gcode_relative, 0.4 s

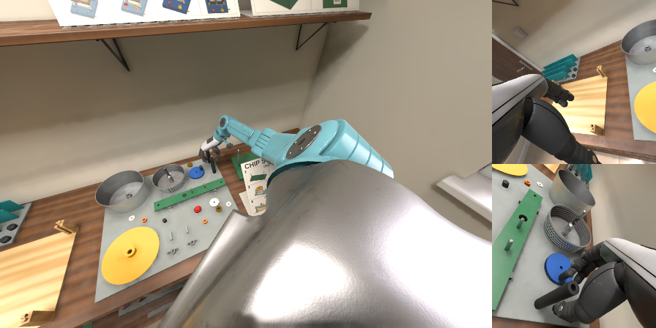R 489 -505 114, 0 0 -100, 86 51 0, 40, tips 15 19 125, 24 74 125, 6 74 125. L 467 152 345, 0 0 -100, -100 0 0, 96, tips 15 12 123, 21 -106 124, 4 -106 125. Base. Head -62 47. Camera 58 -70 714, 32 -60 -73, -88 -47 0

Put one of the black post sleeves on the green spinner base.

T1 G91 G1 X-0.2 Y0.1 Z-1.9 A0.0 B0.0 C0.0 S33.4
T1 M100 (thumb) -0.3 4.6 0.1
T1 M100 (index) 0.0 -4.1 0.0
T1 M100 (middle) 0.0 -3.3 -0.3
